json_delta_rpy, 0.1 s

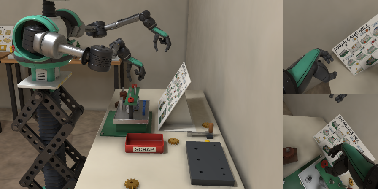R 418 123 216, 0 1 -100, 89 45 0, 38, tips 15 20 124, 24 73 126, 6 74 126, -10 40 66, -21 39 60. L 561 350 336, 0 0 -100, -100 1 0, 38, tips 16 -20 124, 24 -73 126, 6 -73 125, -10 -40 66, -22 -40 59. Base. Camera 538 -1520 692, -5 94 -33, 100 5 0

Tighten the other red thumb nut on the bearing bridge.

{"right": {"position": {"x": -0.8, "y": -0.4, "z": -2.4}, "rotation": {"roll": 0.0, "pitch": 0.0, "yaw": 3.3}, "grip": 0.44}}
